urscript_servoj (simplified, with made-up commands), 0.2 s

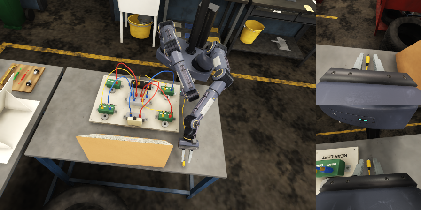R joints -36 86 15 50 -11 101 30, 335 149 40, -64 -31 -71, -43 90 0, 28. L joints 17 71 18 46 -85 34 -117, 793 364 39, 63 32 -71, 45 -89 0, 28. Torso joints 580. Base. Camera 1252 318 1108, -53 -21 -82, -50 86 10
right: servoj([-0.6255, 1.5044, 0.2532, 0.8648, -0.1857, 1.7691, 0.5306])
right: rq_move(189)
left: servoj([0.2911, 1.2380, 0.3207, 0.7995, -1.4805, 0.6000, -2.0398])
left: rq_move(189)
set_torso([0.580])
set_base([0.000, 0.000, 0.0000])

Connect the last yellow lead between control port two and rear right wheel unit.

right: servoj([-0.6243, 1.5016, 0.2531, 0.8688, -0.1861, 1.7673, 0.5302])
left: servoj([0.2894, 1.2387, 0.3218, 0.7969, -1.4786, 0.6027, -2.0417])
set_base([0.000, 0.000, -0.0003])
